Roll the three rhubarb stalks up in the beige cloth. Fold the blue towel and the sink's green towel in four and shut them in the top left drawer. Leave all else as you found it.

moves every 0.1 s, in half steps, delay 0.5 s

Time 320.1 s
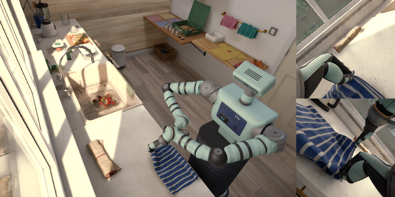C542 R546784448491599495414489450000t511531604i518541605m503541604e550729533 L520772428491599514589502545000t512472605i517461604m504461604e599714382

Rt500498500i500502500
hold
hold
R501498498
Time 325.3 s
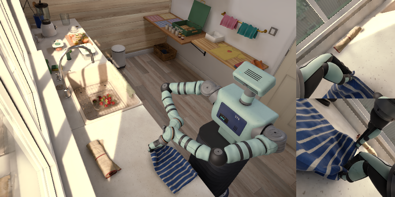C542 R540785445499600500414499449001t513529605i517542605m504543605e547726529 L520772428491599514589502545000t512472605i517461604m504461604e599714382

R515460490502500517500 L504488493505502499500
R517456487502498520500 L503484490505500499500
R521456484504498521500 L502482489507500500500
R520462486504498521500 L502484489507502500500
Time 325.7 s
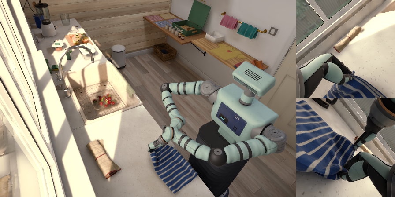C542 R540781444492600499414493449001t513529605i517542605m504543606e546726528 L519772428491599514589502545000t512472605i517461604m504461604e599714382

R517468487503498518500e496508472 L504488493505502499500
R511480493 L505490496
R505492499501500503500
hold
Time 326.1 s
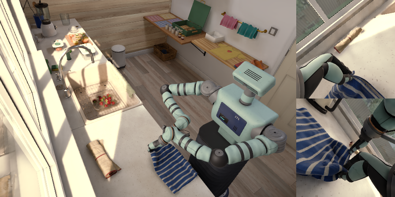C542 R543772442478598501416482448001t513529605i517542605m504543606e545728523 L519769426492598519590499544000t512472605i517461604m504461604e599713379

hold
R512484488504498505500 L511484485505498503500
R521470475508496510500 L522470471510496506500
R528462468512496512500 L529462459514494508500
